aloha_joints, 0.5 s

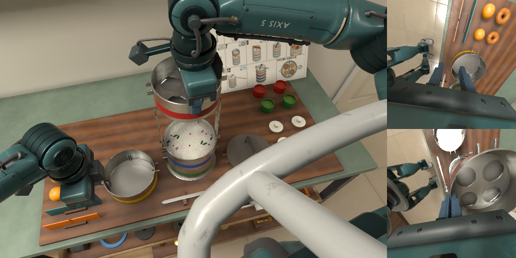R joints 115 14 -87 85 -67 101 -10, 425 -7 357, 0 -1 -100, 99 -11 0, 3. L joints 123 56 -124 118 103 -76 -42, 397 247 195, 0 -1 -100, 99 -12 0, 36. Torso joints 451. Base. Camera 129 99 748, 52 -18 -83, -35 -94 -2
[2.145, 0.981, -2.171, 2.061, 1.802, -1.327, -0.735, 0.33, 2.000, 0.241, -1.523, 1.488, -1.162, 1.754, -0.169, 0.03, 0.451, 0.000, 0.000, 0.000]

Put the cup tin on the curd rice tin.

[2.146, 0.982, -2.171, 2.062, 1.801, -1.327, -0.734, 0.33, 2.005, 0.249, -1.517, 1.530, -1.160, 1.747, -0.136, 0.00, 0.452, 0.000, 0.000, 0.000]
